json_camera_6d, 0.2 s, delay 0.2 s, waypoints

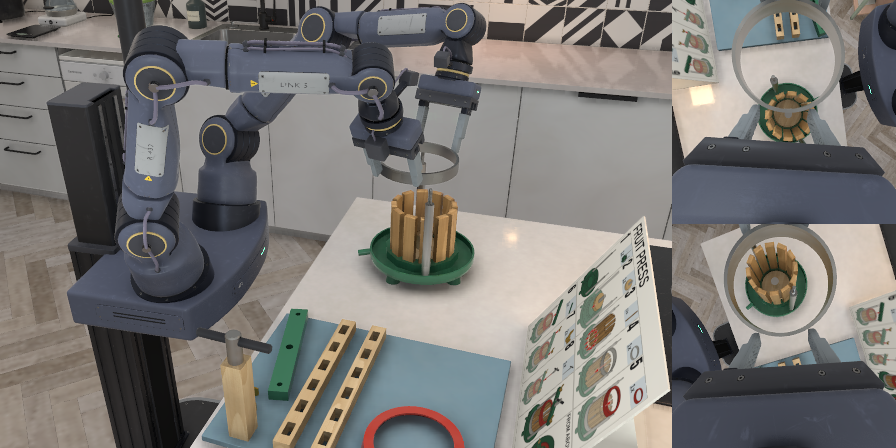R 106 -89 1170, 24 62 75, 84 26 -48, 68. L 193 -156 1288, -21 97 14, -85 -25 47, 68. Base. Camera 789, -1 -87 -49
{"right": {"position": [0.106, -0.089, 1.170], "rotation": [0.487, -0.743, 0.459, 0.841, 0.257, -0.477], "gripper": 0.068}, "left": {"position": [0.193, -0.156, 1.288], "rotation": [-0.490, 0.022, -0.871, -0.846, -0.252, 0.470], "gripper": 0.068}, "base": [0.000, 0.000, 0.000]}

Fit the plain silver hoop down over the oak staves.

{"right": {"position": [0.106, -0.089, 1.171], "rotation": [0.484, -0.748, 0.454, 0.841, 0.255, -0.477], "gripper": 0.068}, "left": {"position": [0.191, -0.155, 1.285], "rotation": [-0.494, 0.011, -0.870, -0.842, -0.255, 0.475], "gripper": 0.068}, "base": [0.000, 0.013, 0.001]}
